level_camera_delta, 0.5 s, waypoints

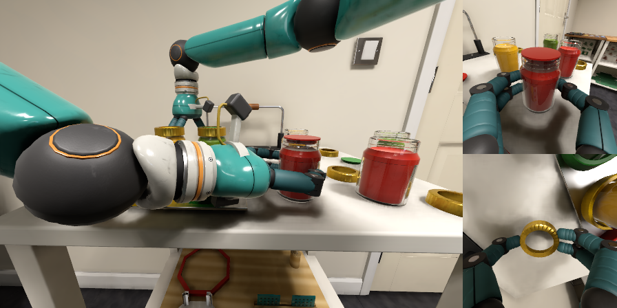R -117 96 433, 0 100 0, -48 0 -88, 50, tips 0 -36 135, 12 31 131, -12 32 131. L 98 80 225, 85 16 49, 50 1 -87, 51, tips 0 33 145, 12 -35 146, -12 -34 146. Base. Camera 926, 0 25 97, 100 0 0

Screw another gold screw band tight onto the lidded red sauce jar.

R540410460499461500485t500512496i500492497m500491497 L500500500500500500485t500459482i500536488m500535489 B500500500
